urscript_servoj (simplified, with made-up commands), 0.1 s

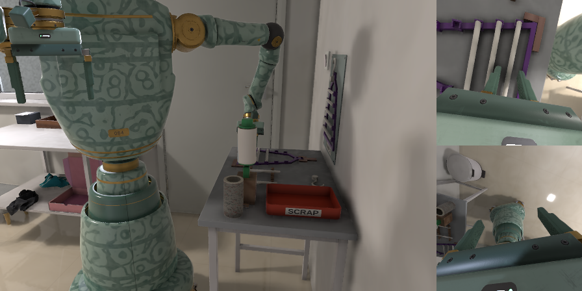R joints 119 34 -95 116 -109 107 -133, 427 -112 339, 0 0 -100, 0 -100 0, 110. L joints 21 94 -127 99 -90 -58 -9, 18 504 24, 37 -24 -90, -52 -86 1, 34. Torso joints 254. Base. Camera 1089 -22 416, -90 33 -30, 35 94 -1
right: servoj([2.0688, 0.5937, -1.6638, 2.0213, -1.9015, 1.8593, -2.3213])
right: rq_move(0)
left: servoj([0.3579, 1.6386, -2.2102, 1.7306, -1.5648, -1.0096, -0.1604])
left: rq_move(177)
set_torso([0.254])
set_base([0.000, 0.000, 0.0000])

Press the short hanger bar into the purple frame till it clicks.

left: servoj([0.3589, 1.6800, -2.1939, 1.7696, -1.5886, -0.9851, -0.1628])
left: rq_move(167)
set_base([0.000, 0.000, -0.0001])
